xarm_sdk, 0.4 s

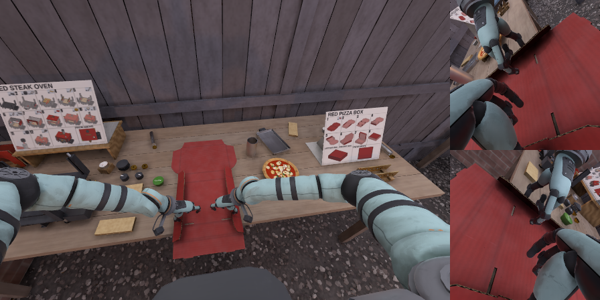R 383 -49 35, 0 0 -100, 34 94 0, 45, tips 11 -1 97, 12 76 98, 5 37 62. L 384 91 33, 1 0 -100, -32 95 -1, 42, tips 12 -2 97, 13 -76 98, 5 -37 63. Base. Head -8 44. Camera 79 -12 696, 70 -10 -71, -14 -99 0
right.set_servo_cartesian([383.1, -49.4, 34.5, -179.8, 0.4, 159.9])
right.set_gripper_position(469)
right.move_thumb(10.6, -1.0, 97.5)
right.move_index(12.4, 75.7, 98.3)
right.move_middle(5.3, 36.6, 62.1)
left.set_servo_cartesian([384.1, 91.3, 33.0, -179.7, 0.3, -161.1])
left.set_gripper_position(443)
left.move_thumb(12.3, -1.5, 97.2)
left.move_index(12.8, -75.6, 98.4)
left.move_middle(5.3, -36.6, 62.6)
base.move(0.0, 0.0, 0.0)
head.move(-7.9, 44.0)

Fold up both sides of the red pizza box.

right.set_servo_cartesian([384.4, -57.0, 28.2, -169.4, -0.3, 159.2])
right.set_gripper_position(370)
right.move_thumb(15.9, 8.7, 96.7)
right.move_middle(5.3, 36.5, 62.5)
left.set_servo_cartesian([384.4, 98.1, 28.0, -190.2, -0.3, -161.3])
left.set_gripper_position(393)
left.move_thumb(14.4, -6.1, 96.7)
left.move_index(12.9, -75.5, 98.5)
left.move_middle(5.3, -35.8, 62.4)
base.move(0.0, 0.1, 0.0)
